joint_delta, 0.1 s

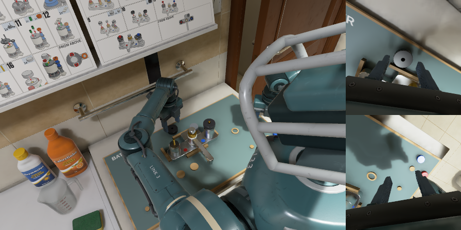R joints 113 66 -124 129 -91 74 -71, 344 -264 925, 0 0 -100, -75 -66 0, 54. L joints 83 5 -91 53 -94 84 -115, 572 29 895, 0 0 -100, 29 -96 0, 61. Torso joints 396. Base. Camera -57 310 1661, 63 -29 -72, -50 -86 -9

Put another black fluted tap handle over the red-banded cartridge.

R434590523522431514484500 L500502500504499499501500 B500500500
